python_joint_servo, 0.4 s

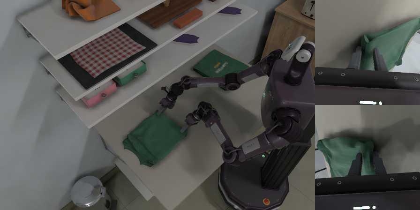R joints 41 4 -10 49 -42 -42 -93, 728 -82 32, 50 42 -75, -42 -64 -64, 23. L joints 41 12 -75 83 10 -94 18, 557 28 29, 56 38 -74, 42 64 64, 25. Torso joints 756. Base. Camera 468 964 1495, 15 -60 -79, -98 -17 -6
right.servo_j([0.722, 0.073, -0.173, 0.848, -0.737, -0.732, -1.625])
right.gripper.move(0.023)
left.servo_j([0.719, 0.207, -1.305, 1.446, 0.173, -1.639, 0.307])
left.gripper.move(0.025)
torso.move(0.756)
base.move(0.000, 0.000, 0.000)

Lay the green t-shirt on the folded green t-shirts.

right.servo_j([0.727, 0.071, -0.175, 0.831, -0.730, -0.717, -1.634])
right.gripper.move(0.015)
left.servo_j([0.716, 0.206, -1.304, 1.435, 0.172, -1.628, 0.307])
left.gripper.move(0.016)
